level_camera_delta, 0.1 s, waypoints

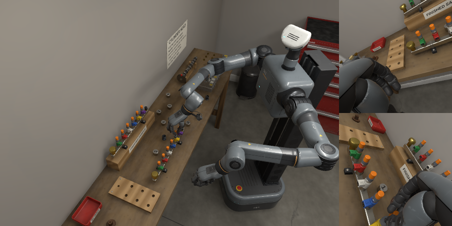R 32 1062 921, 0 100 0, -96 0 -26, 4, tips 17 35 124, 24 54 124, 6 58 125, -14 43 57. L 154 1033 598, 0 100 0, 100 0 3, 41, tips 17 -18 124, 26 -75 124, 6 -76 125, -13 -40 67. Base. Camera 1194, 0 71 71, 100 0 0

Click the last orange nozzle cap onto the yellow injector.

R500500500499499500496t500509497i500497499m500493497r500500500 L500499500t500500500i500501500m500500499r500500500 B500500500
